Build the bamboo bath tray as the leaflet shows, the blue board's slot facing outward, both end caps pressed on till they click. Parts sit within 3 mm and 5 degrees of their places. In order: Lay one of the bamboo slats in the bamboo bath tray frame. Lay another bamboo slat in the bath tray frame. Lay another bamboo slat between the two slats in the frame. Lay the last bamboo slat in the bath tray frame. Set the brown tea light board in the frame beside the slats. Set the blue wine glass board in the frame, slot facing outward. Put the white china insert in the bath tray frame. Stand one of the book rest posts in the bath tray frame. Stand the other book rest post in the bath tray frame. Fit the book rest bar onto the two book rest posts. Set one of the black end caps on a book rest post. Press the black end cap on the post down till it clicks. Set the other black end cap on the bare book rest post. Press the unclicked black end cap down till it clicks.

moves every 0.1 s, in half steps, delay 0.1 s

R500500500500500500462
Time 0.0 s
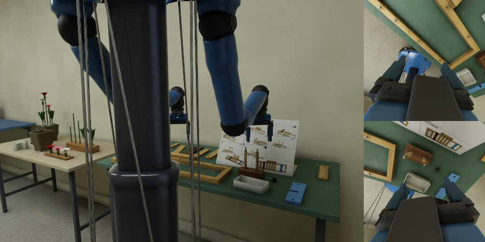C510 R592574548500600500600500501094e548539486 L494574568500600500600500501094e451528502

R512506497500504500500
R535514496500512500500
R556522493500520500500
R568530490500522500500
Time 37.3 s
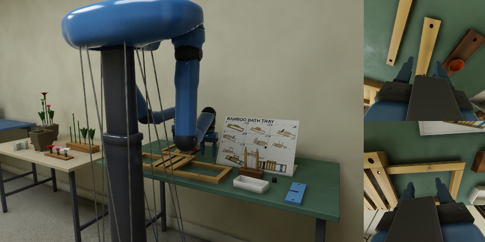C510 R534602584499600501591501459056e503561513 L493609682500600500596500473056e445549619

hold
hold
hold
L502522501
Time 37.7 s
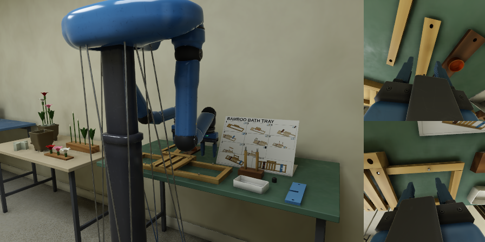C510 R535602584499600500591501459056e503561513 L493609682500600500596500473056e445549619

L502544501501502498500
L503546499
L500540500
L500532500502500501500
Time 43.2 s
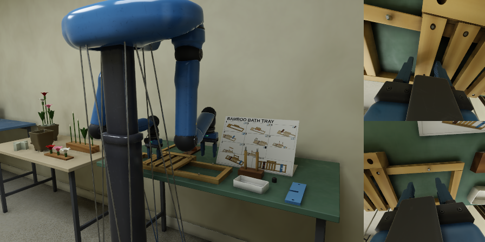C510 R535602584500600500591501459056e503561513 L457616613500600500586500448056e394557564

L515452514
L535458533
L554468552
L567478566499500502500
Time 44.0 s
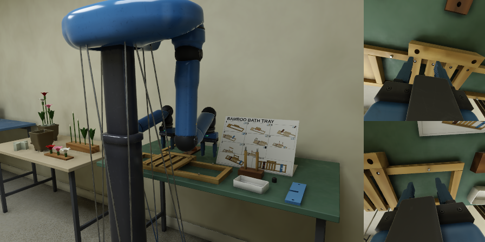C510 R535602584500600500591501459056e503561513 L478604635499600500586501448056e417562582

L575496577
L577500578
L578502576
L578502576
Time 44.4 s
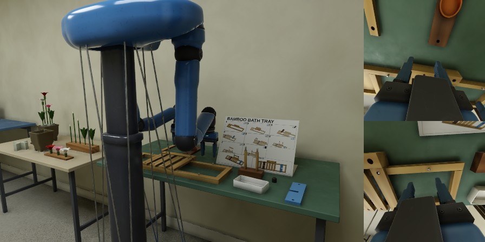C510 R535602584500600500591501459056e503561513 L495604651499600500586501448056e435559598

L576504575
L575506574
L567510568
L551514553
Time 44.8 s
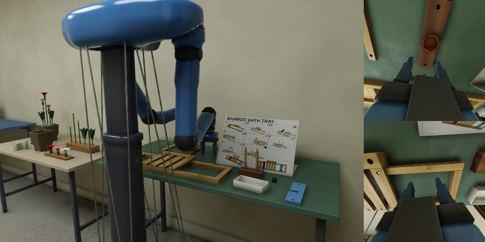C510 R535602584500600500591501459056e503561513 L512605668499600500586501448056e451549613

L533512532
L514506512
hold
hold
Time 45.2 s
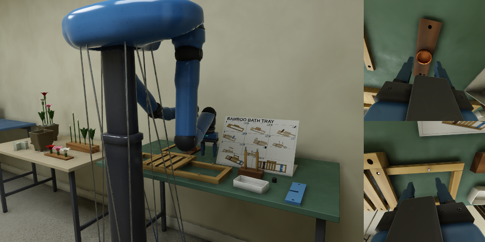C510 R535602584499600500591501459056e503561513 L518607674499600500586501448056e459542620

hold
L500500500500500500520
hold
hold
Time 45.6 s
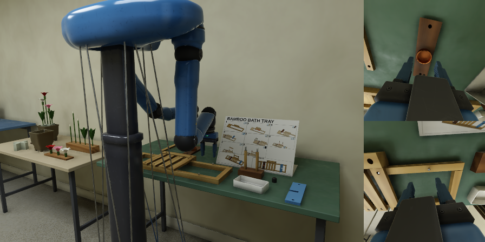C510 R535602584500600500591501459056e503561513 L518607674499600500586501448056e459542620

hold
hold
hold
L500514500
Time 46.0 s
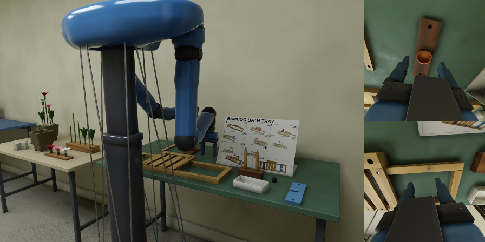C510 R535602584500600500591501459056e503561513 L518607674499600500586501448076e459542620

L498538499501500498500
L498554499
L498554499
L500544500
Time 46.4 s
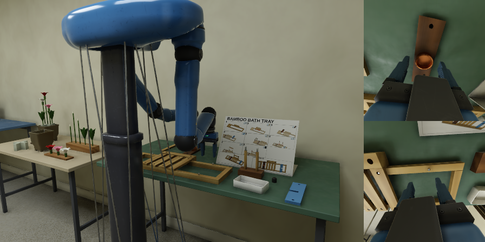C510 R535602584500600500591501459056e503561513 L518616673500600500586500448076e459542620

L500532500
L500518500
L500506500
hold
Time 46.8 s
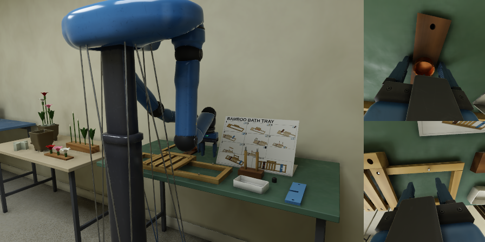C510 R535602584500600500591501459056e503561513 L518622674500600500586500448076e461540622

hold
L500500500500500500460
L500500500500500500460
L500500500500500500460
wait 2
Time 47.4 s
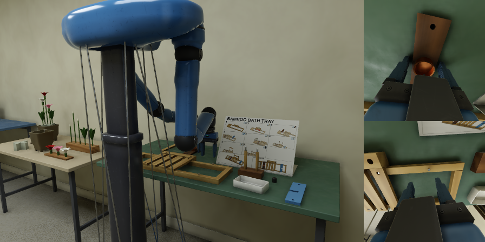C510 R535602584499600500591501459056e503561513 L518622674500600500586500448073e461540622

L500498500500500500460
L500498500500500500490
L500498500500500500490
L499482497500500500490
L496454495
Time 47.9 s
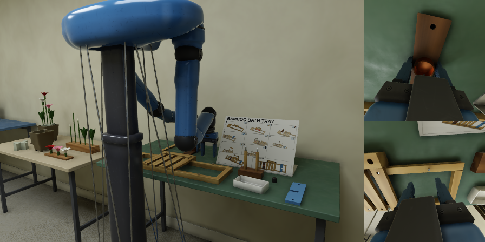C510 R535602584500600500591501459056e503561513 L518622674500600500586500448057e461540622

L483440485
L464442468
L446456452
L432470440
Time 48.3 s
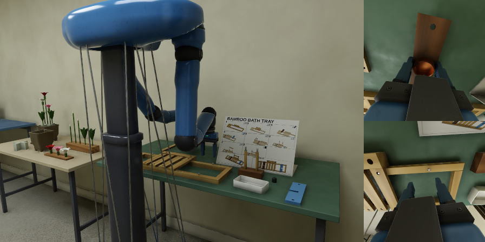C510 R535602584499600500591501459056e503561513 L514611670500600501586500448057e454547616

L421482435
L417490433
L416498435
L416500435
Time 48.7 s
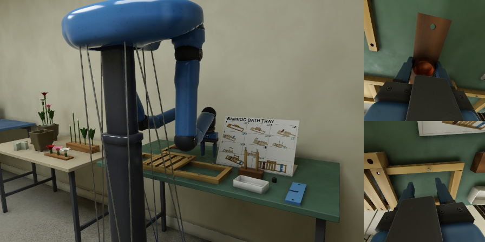C510 R535602584499600500591501459056e503561513 L498606657501600501586500448057e439557602

L414502436
L413504438
L412504439
L413502442
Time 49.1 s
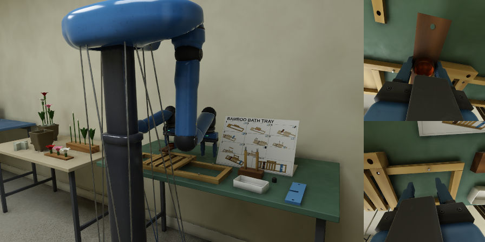C510 R535602584499600500591501459056e503561513 L479606643501600501586500448057e422562587

L411502446
L410500447
L410498452
L412498457
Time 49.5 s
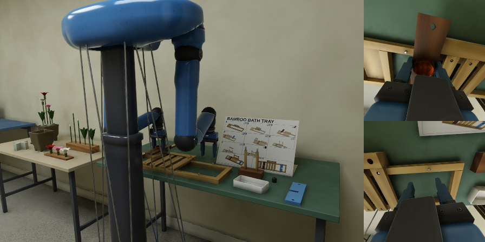C510 R535602584499600500591501459056e503561513 L459606631501600500586500448057e407561571

L422498467
L439500478499500502500
L459502488
hold
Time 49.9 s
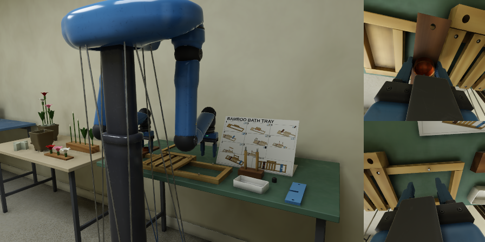C510 R534602584500600500591501459056e503561513 L442606623501600500586500448057e401557556

L497500501
hold
L500500500
L500508500
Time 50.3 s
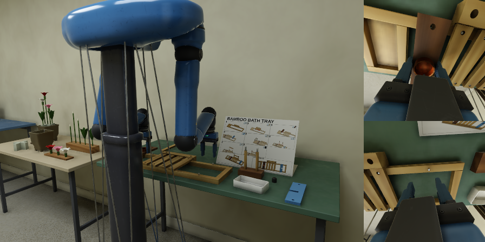C510 R535602584499600500591501459056e503561513 L440607623500600500586500448057e401556554

L499524502
L499532502
L500530500503500499500
L498524499
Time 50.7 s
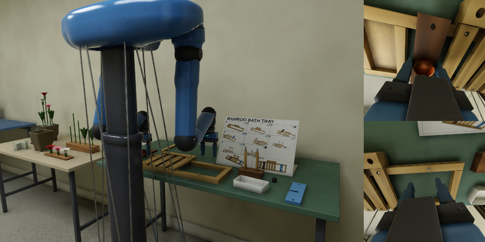C510 R535602584500600500591501459056e503561513 L440612623500600500586500448057e401556553

L498520499
L500514500
hold
L500502500
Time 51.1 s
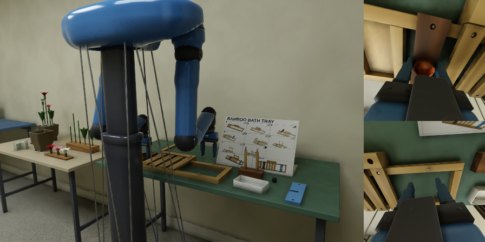C510 R535602584500600500591501459056e503561513 L440616623500600501586500448057e400556553

hold
hold
R500500500500500500520 L500504500500500500519
hold
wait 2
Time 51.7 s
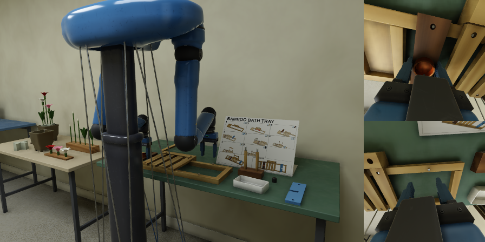C510 R535602584500600500591501459066e503561513 L440616623500600501586500448057e401556553

hold
hold
L502484501500498500500
L504458506501496498500
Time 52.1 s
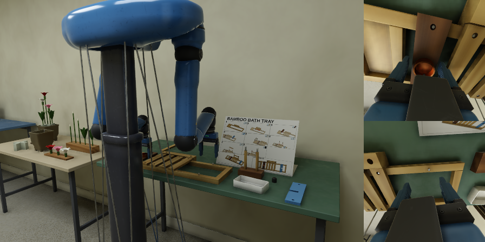C510 R535602584500600500591501459076e503561513 L440616623500600501586500448076e400556553

L511440519504488497500
L519434537508476497500
L522436554508472497500
L519446564506472496500
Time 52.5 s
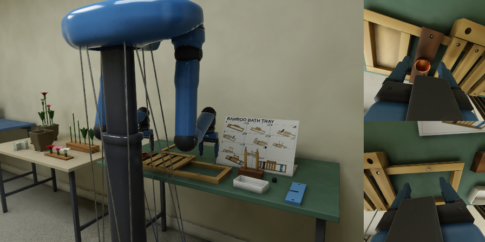C510 R535602584500600500591501459076e503561513 L443603629502600505592500460076e402557556

L508468567505476498500
L492496563504480500500
L473520562502480501500
L456534565500478500500
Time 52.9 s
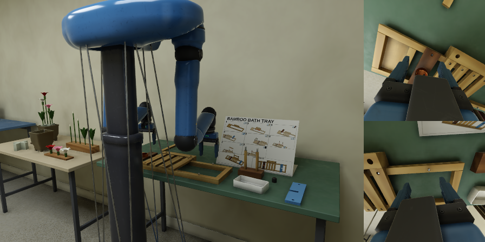C510 R535602584499600500591501459076e503561513 L443598643502600509597500476076e410561567

L443532568498480499500
L435518570496484500500
L437514567495488502500
L444524557492492503500
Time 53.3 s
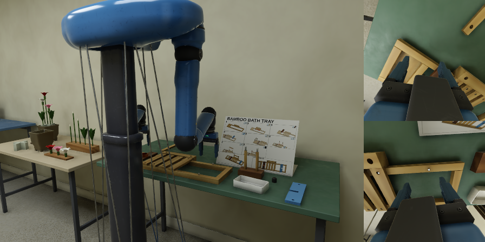C510 R535602584500600500591501459076e503561513 L431604659501600506600499490076e415562576

L456532543492496503500
L469532529495498502500
L481524515497498501500
hold
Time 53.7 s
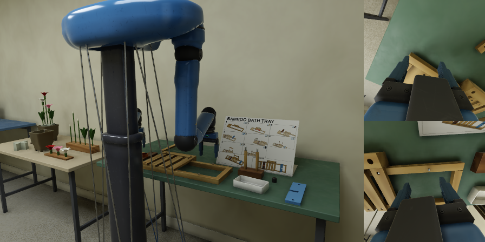C510 R535602584500600500591501459076e503561513 L422611667500600501600500494076e417562587

hold
hold
L500500500
R500496500 L500496500
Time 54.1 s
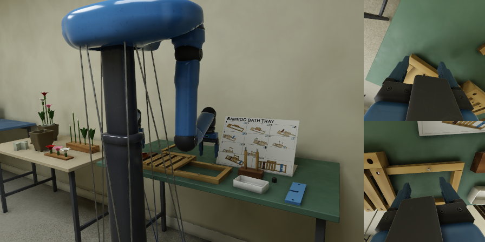C510 R535602584500600500591501459076e503561513 L422611667500600501600500494076e417562588

R500484500e500486500 L500484500e501484503
R500468500e500468500 L500470500e501468503
R500456500e501458503 L500456500e501458503
R500448500e501458503 L501448498e501458503
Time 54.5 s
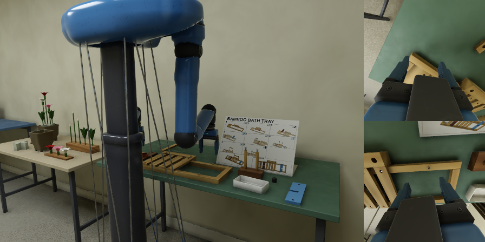C510 R535597584500600500591501459076e503558513 L422606667500600500600500494076e417559588

R500452500e501458503 L500452500e501458503
R500458500e500458500 L500458500e501458503
R500460500e500458500 L500458500e499458502
R500456500e500458500 L500456500e499458502
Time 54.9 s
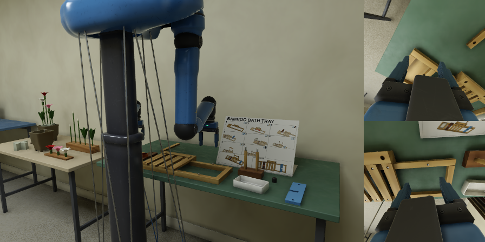C510 R535587584500600500591501459076e503549513 L422596667500600500600500494076e417549588

R500458500e500458500 L498460499e499458502
R500462500e500458500 L498462499e499458502
R500472500e499458497 L500472500e500458500
R500486500e499474497 L500486500e500476500
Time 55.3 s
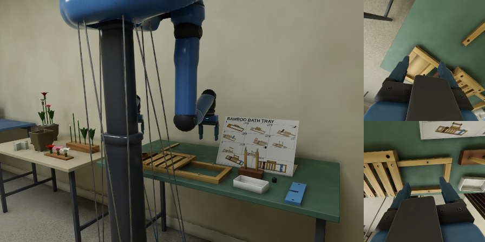C510 R535578584500600500591501459076e503539514 L421587667500600501600500494076e417540588

hold
hold
hold
hold
